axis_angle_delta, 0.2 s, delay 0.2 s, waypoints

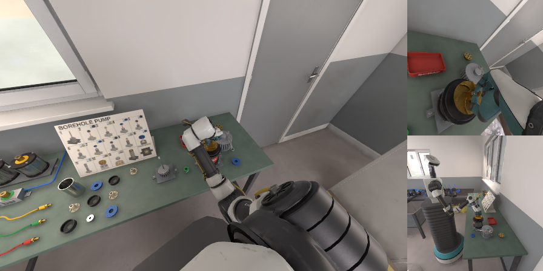R 438 -358 170, 0 1 -100, 46 -89 0, 0, tips 18 37 106, 18 60 108, 6 44 66, -10 41 58, -21 40 53. Base. Head -35 45. Camera 62 -49 717, 57 -40 -71, -57 -82 0

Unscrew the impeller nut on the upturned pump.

position: 0.1 -0.2 0.0; rotation: 0.00 -0.01 1.00 46.2; thumb: 0.2 1.6 -1.0; index: 0.4 -1.8 -1.1; middle: 0.0 0.1 -0.3; ring: 0.0 0.0 -0.1; little: 0.0 0.0 -0.1
base: 0.0 0.0 0.0
